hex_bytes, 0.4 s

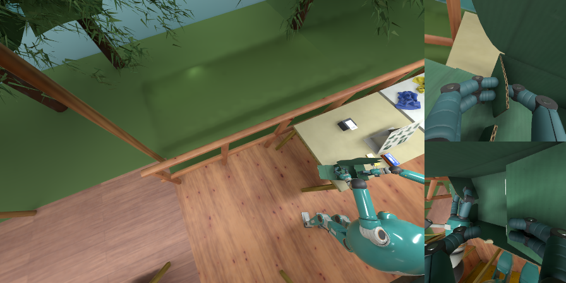R 1365 1520 246, -56 83 2, 83 56 -6, 40, tips 0 -29 129, 12 28 130, -12 28 130. L 1225 1576 319, -4 46 89, 96 -23 16, 0, tips 0 12 130, 12 -4 130, -12 -6 129. Base. Camera 1616, -6 92 38, 100 7 0

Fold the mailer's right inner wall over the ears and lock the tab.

8068D55D98128287E9AC3800800800800800800800800800800800800800800800FFF800800800800800800800800800800800800
